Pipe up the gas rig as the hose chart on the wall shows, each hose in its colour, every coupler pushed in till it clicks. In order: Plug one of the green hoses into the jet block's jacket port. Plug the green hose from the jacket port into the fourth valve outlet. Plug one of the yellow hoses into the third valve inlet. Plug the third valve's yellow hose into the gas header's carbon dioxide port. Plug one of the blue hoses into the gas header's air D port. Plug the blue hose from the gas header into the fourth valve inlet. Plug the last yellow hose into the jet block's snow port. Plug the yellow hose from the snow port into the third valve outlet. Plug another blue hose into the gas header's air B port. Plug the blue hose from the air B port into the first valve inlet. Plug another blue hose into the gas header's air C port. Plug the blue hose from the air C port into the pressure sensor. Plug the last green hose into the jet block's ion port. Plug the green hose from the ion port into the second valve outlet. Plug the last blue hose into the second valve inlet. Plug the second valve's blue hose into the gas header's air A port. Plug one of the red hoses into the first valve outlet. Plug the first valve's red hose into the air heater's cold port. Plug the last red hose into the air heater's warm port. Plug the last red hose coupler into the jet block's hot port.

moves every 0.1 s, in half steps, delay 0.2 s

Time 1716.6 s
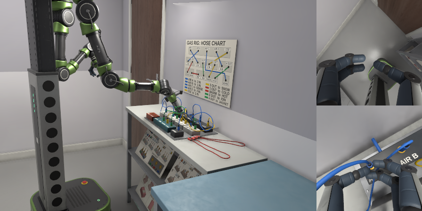C514 R539611661555583512503512401000t500494627i512514632m488498626e428553610 L372570755489594533589524462016t500517630i512484631m488484630e328557677

R496510498
R499510497
R502510496
R503510499
hold
R499510502
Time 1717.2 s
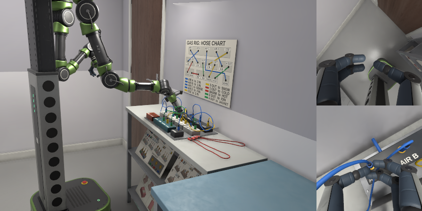C514 R539611661555583512503512401000t500494627i512514632m488498626e428553610 L372570755489594533589524462016t500517630i512484631m488484630e328557677

hold
R498508499
hold
hold
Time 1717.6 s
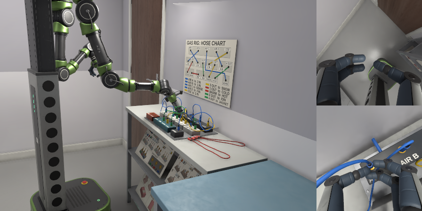C514 R539611661555583511503512401000t500494627i512514631m488498626e428553610 L372570755489594533589524462016t500517630i512484631m488484630e328557677

hold
R496510495
hold
R498510495
R500510496
R504510497
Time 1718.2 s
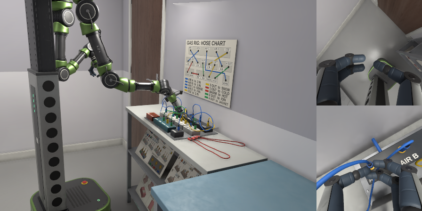C514 R539611661555583512503512401000t500494627i512514632m488498626e428553610 L372570755489594533589524462016t500517630i512484631m488484630e328557677

R504510502
R501510503
R496510503
R496510498
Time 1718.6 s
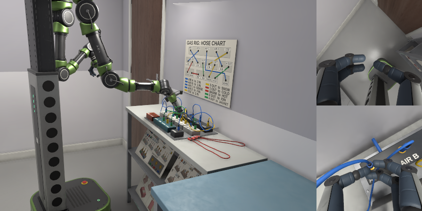C514 R539611661555583511503512401000t500494627i512515631m488498626e429553610 L372570755489594533589524462016t500517630i512484631m488484630e328557677

hold
R497510496
hold
hold
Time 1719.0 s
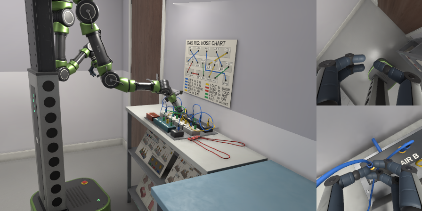C514 R539611661555583511503512401000t500494627i512514631m488498626e428553610 L372570755489594533589524462016t500517630i512484631m488484630e328557677

hold
R497504496t500516487i500480488m500494495
R496498495t500507495i500488494m500503500
Rt500494501i500497498m500514504
R497496496t500490503i500501499m500517504
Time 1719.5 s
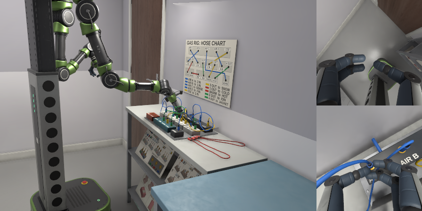C514 R539611661555583512503512401000t500494627i512514632m488498626e428553610 L372570755489594533589524462016t500517630i512484631m488484630e328557677

R497496496t500489503i500502499m500517504
R497494496t500490503i500503500m500513503
R491494495501500498500t500497501m500510502
R486494493502500496500
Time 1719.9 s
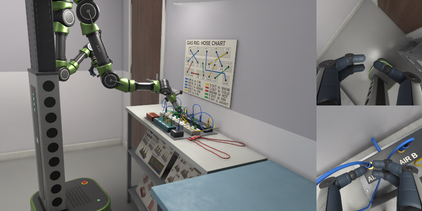C514 R539611661554583512503512401013t500484629i512515630m488514630e428553610 L372570755489594533589524462016t500517630i512484631m488484630e328557677

R482490491504500493500t500502499
R480486490505500491500m500501501
R484478492505500489500m500497500
R488474494505500489500m500495499
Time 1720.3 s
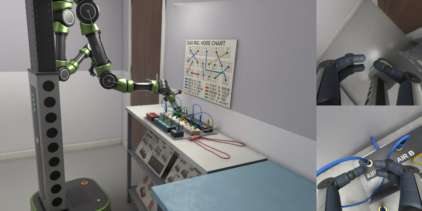C514 R536610659557581513503513401018t500483629i512516630m488521631e424555608 L372570755489594533589524462016t500517630i512484631m488484630e328557677

R495478497505500489500m500495499
hold
R500494500503500495500
hold
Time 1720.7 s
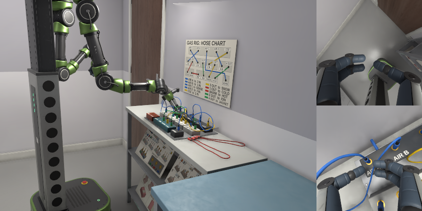C514 R535606659561578515504516401016t500483629i512516630m488516631e420555607 L372570755489594533589524462016t500517630i512484631m488484630e328557677

hold
hold
R513502505504500493500
R526504511504500488500t500502499i500498499m500498499
R526506511504500488500t500500501i500500501m500499500
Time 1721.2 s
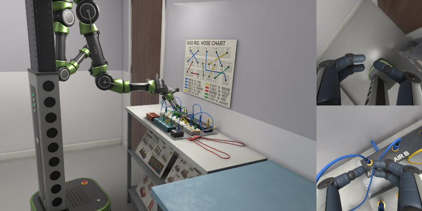C514 R535606659562577515504517401015t500483629i512516630m488516631e420556607 L372570755489594533589524462016t500517630i512484631m488484630e328557677

Rt500503499i500498499m500498499
Rt500500501i500500501m500500501
hold
hold
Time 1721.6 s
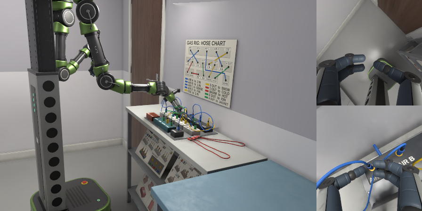C514 R539607661566573517505518402013t500485629i512515630m488515630e422555608 L372570755489594533589524462016t500517630i512484631m488484630e328557677

R498498499
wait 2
Rt500505500i500494500m500495500
hold
Rt500505500m500494500
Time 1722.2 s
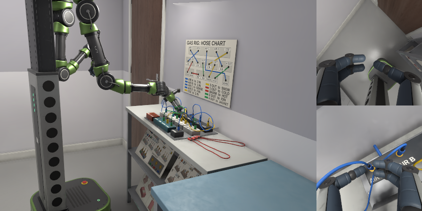C514 R539607661566573517505518402014t500484630i512515631m488515631e422555608 L372570755489594533589524462016t500517630i512484631m488484630e328557677

Rt500505499i500494499m500494499
Rt500505500i500494500m500494500
Rt500505500m500494500
Rt500499500i500500499m500495500
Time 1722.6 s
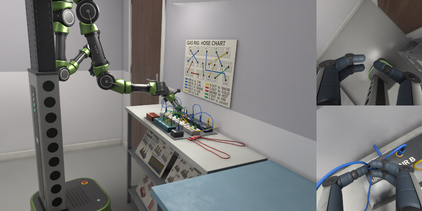C514 R539607661566573517505518402001t500490629i512508631m488508631e422555608 L372570755489594533589524462016t500517630i512484631m488484630e328557677

Rt500499499m500494499
Rt500506497i500494497m500497498
Rt500514491i500488494m500493494
R498500499t500516489i500486493m500492493
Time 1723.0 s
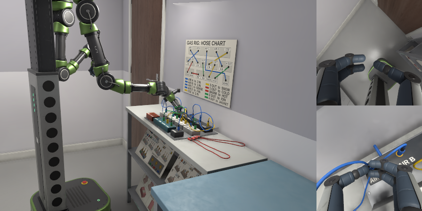C514 R539607661566573517505518402000t500491630i512508631m488503631e422555608 L372570755489594533589524462016t500517630i512484631m488484630e328557677

R499506497t500516488i500485491m500492494
R500510496t500516488i500483489m500492494
R501514494m500492495
R500516496t500516488i500482488
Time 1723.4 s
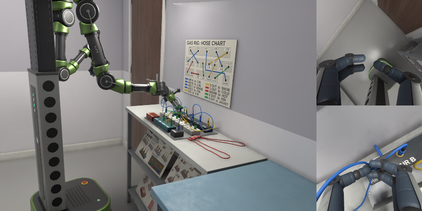C514 R539607661566573517505518402000t500494628i512508632m488500628e422555608 L372570755489594533589524462016t500517630i512484631m488484630e328557677

Rm500492495
Rt500516488
Ri500481487m500491494
hold
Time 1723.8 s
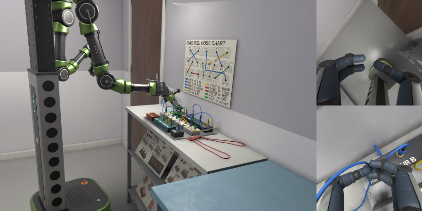C514 R539607661567573517505519402000t500495627i512508632m488499627e423555608 L372570755489594533589524462016t500517630i512484631m488484630e328557677

hold
R499516493
R500520491
R498520490
R496520491
hold
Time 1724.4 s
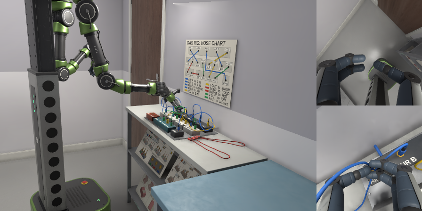C514 R539607661567573517505519402000t500495627i512508632m488498627e423555608 L372570755489594533589524462016t500517630i512484631m488484630e328557677

R499518493
hold
hold
hold
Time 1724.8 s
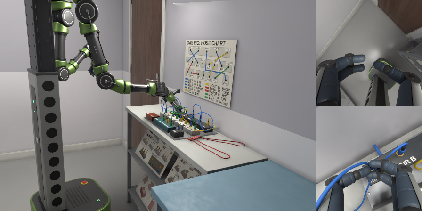C514 R539607661567572518505519402000t500495627i512508632m488498627e422555608 L372570755489594533589524462016t500517630i512484631m488484630e328557677

R501520494
R501522494
R499522493
R497518492
R498514490
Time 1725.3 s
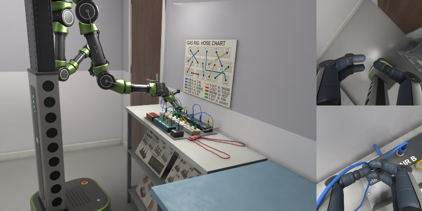C514 R539608661567573517505519402000t500495627i512508632m488498627e423555608 L372570755489594533589524462016t500517630i512484631m488484630e328557677

R503514490
R505514491
R505514496
R502514496
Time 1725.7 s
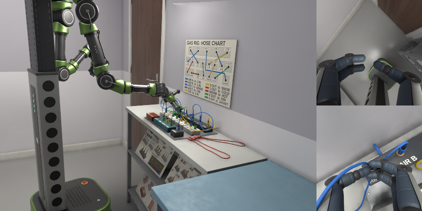C514 R539608661567573518505519402000t500495627i512508632m488498627e423555608 L372570755489594533589524462016t500517630i512484631m488484630e328557677

R501514498
R500514496
R499514493
hold
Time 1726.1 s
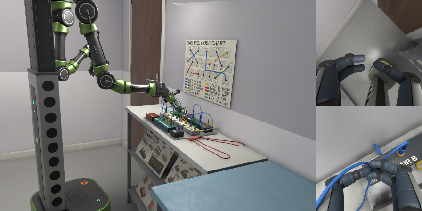C514 R539608661567573517505519402000t500495627i512508632m488498627e423555608 L372570755489594533589524462016t500517630i512484631m488484630e328557677

hold
R498506495i500482488m500492495
R499500497t500510492i500487491m500498497
R499498497t500498499i500499496m500509502
Rt500489502i500507498m500516503
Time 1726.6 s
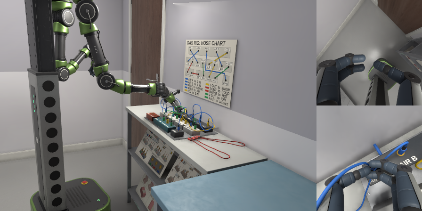C514 R539608661566573517505519402000t500495627i512508632m488498627e423555608 L372570755489594533589524462016t500517630i512484631m488484630e328557677

R492494494t500488503i500509499m500516504
R485488490t500488504i500509501
R474480485t500495502i500504501
R469472477t500499500
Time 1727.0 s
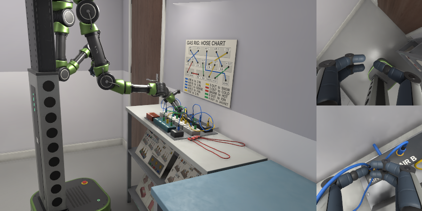C514 R539608660566573517505518402007t500487628i512512630m488510629e422555608 L372570755489594533589524462016t500517630i512484631m488484630e328557677

R463462472t500501500m500501500
R457454469
R451440468
R447426468
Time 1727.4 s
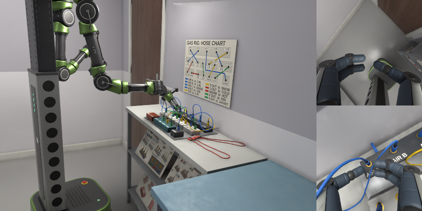C514 R535604657566573517505518402017t500482629i512516631m488516631e417556606 L372570755489594533589524462016t500517630i512484631m488484630e328557677

R438412473494490508500
R430404475485482517500
R421402475478474525500
R414406474477470528500
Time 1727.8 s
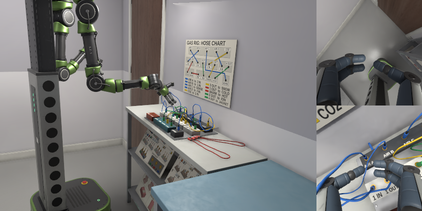C514 R525591652564574518507517402016t500483630i512516631m488516631e407557603 L372570755489594533589524462016t500517630i512484631m488484630e328557677

R408410473476468530500
R402416472477466531500
R396426471477466531500
R394438471478466529500
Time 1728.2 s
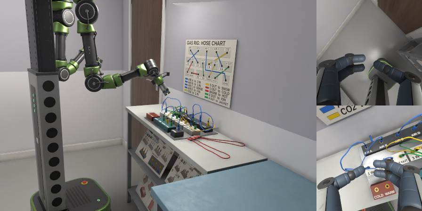C514 R513578649552584517520508402016t500483630i512516631m488516631e407557602 L372570755489594533589524462016t500517630i512484631m488484630e328557677

R405454474482472527500
R423468479486478520500
R451482486491486513500
R474492494
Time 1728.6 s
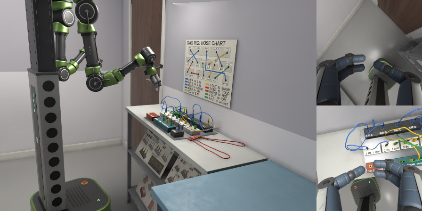C514 R494567644533593514538501407016t500483630i512516631m488516631e409557603 L372570755489594533589524462016t500517630i512484631m488484630e328557677

hold
hold
hold
hold
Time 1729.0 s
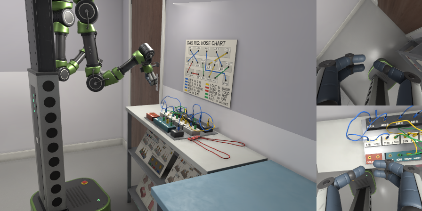C514 R490565643529595513542499409016t500483630i512516631m488516631e409557603 L372570755489594533589524462016t500517630i512484631m488484630e328557677

hold
B500498500
B498494500
B497486499
B495478499
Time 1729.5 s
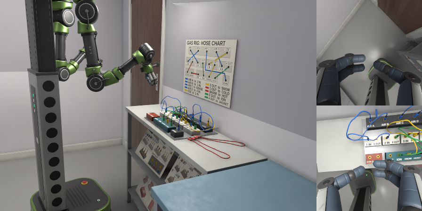C514 R490565643529595513542499409016t500483630i512516631m488516631e409557603 L372570755489594533589524462016t500517630i512484631m488484630e328557677

B493470499
B491464498
B490457498
B489451498
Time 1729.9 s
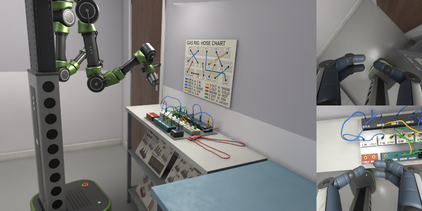C514 R493565635529595513542499409016t500483630i512516631m488516631e413557595 L375571748489594533589524462016t500517630i512484631m488484630e332557669

B487446498
B486442497
B485438497
B484434497
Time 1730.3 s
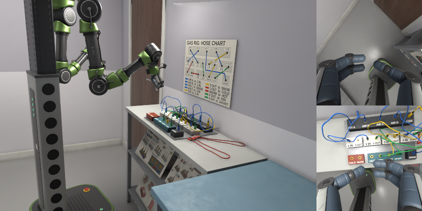C514 R501565615529595512541499409016t500483630i512516631m488516631e421557576 L384570729489594533589524461016t500517630i512484631m488484630e340557651

B483431497
B483429497
B483428496
B483428496
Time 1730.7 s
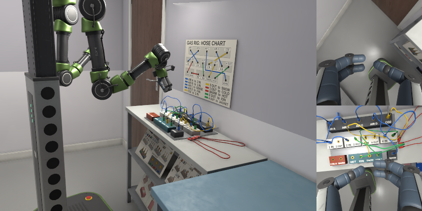C514 R512565588529595512541499409016t500483630i512516631m488516631e431557550 L396570703489594533589524460016t500517630i512484631m488484630e351557625

B483429497
B484431497
B484434497
B485437497
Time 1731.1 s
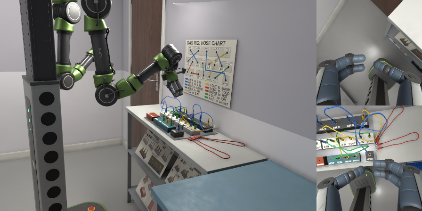C514 R526566555529595512540500408016t500483630i512516631m488516631e445557514 L411570670490594533588524459016t500517630i512484631m488484630e366557590

B486440497
B487444497
B488450498
B489456498
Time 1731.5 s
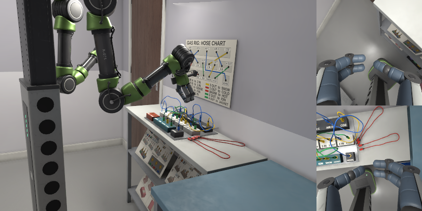C514 R534565531529595512539500408016t500483630i512516631m488516631e453557495 L421570648490594533588524459016t500517630i512484631m488484630e374557572

B491463498
B493470499
B495477499
B496484499
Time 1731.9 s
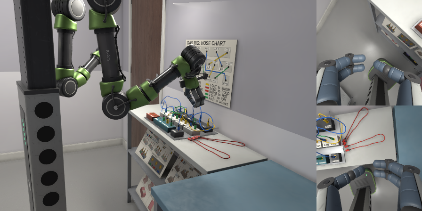C514 R542566512529595512538500408016t500483630i512516631m488516631e459557476 L429570629490594534588524458016t500517630i512484631m488484630e381557554

R496498503 B498492500
hold
hold
hold
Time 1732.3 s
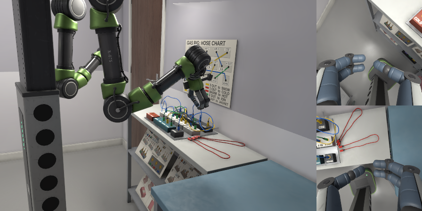C514 R544566505529595512538500408016t500483630i512516631m488516631e462557469 L432570623490594534588524458016t500517630i512484631m488484630e384557547

hold
hold
hold
Rt500497503i500502503m500503503
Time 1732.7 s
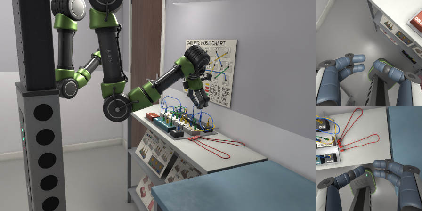C514 R544565506529595512538499408016t500483630i512516631m488516631e462557470 L431570623490594533588524458016t500517630i512484631m488484630e384557547

Rt500483513i500515512m500516512
Rt500462518i500537518m500537518
Rt500450513i500550513m500550513
Ri500539505m500538505
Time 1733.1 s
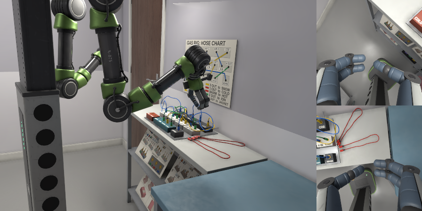C514 R544565505529595512538500408024t500479634i512520635m488520635e462557469 L431570623490594533588524458016t500517630i512484631m488484630e384557547

Rt500479498i500523498m500522498
Rt500490498i500511498m500511498
Rt500495498i500506498
Ri500502499m500502499
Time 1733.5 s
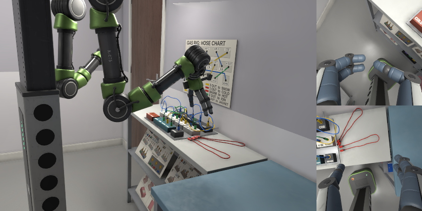C514 R544565506529595512538500408120t500430647i512568648m488567648e462557469 L431570623490594533588524458016t500517630i512484631m488484630e384557547

R509516509501508503500t500509500i500491500m500489500
R524542523501520507500t500512500i500488500
R536566534502532510500t500512500i500489500m500489500
R544578538501540512500t500510499i500490499m500490499
